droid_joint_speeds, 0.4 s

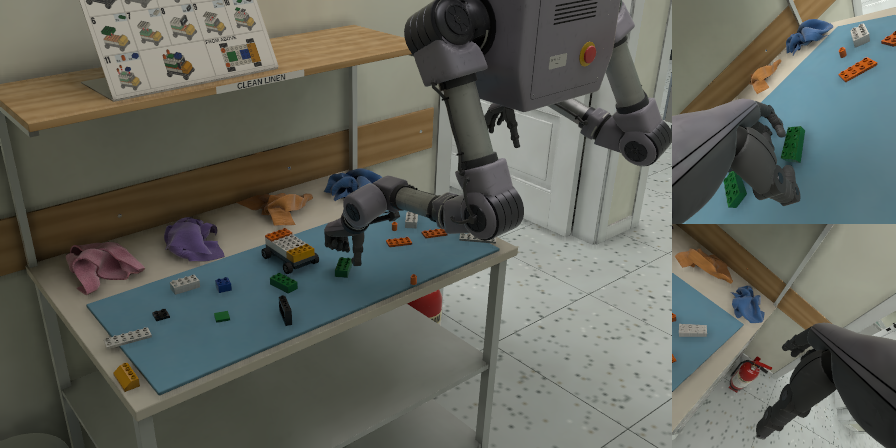R joints -26 19 140 9 -75 14, 329 -308 237, 0 0 -100, 100 0 0, 96, tips 15 -12 123, 26 105 124, 5 106 125, -16 106 122, -40 102 103. L joints -31 -2 114 10 -46 -19, 295 239 64, 3 0 -100, -97 22 -3, 26, tips 15 -18 108, 23 -75 110, 5 -44 74, -11 -40 66, -27 -38 59. Torso joints 603. Base. Camera -948 1191 935, 72 -53 -44, -60 -80 -1

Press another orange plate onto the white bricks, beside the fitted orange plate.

[0.00, -0.02, 0.00, -0.01, -0.01, -0.02, 0.00, 0.000, 0.000, 0.000, 0.000, 0.000, 0.000, 0.000, 0.000, 0.000, 0.000, 0.000, 0.000, 0.000, 0.000, 0.000, 0.00, 0.01, 0.00, 0.00, 0.00, 0.01, 0.73, 0.000, 0.000, 0.000, 0.000, 0.000, 0.000, 0.000, 0.000, 0.000, 0.000, 0.000, 0.000, 0.000, 0.000, 0.000, 0.000, 0.025, -0.155, 0.005]
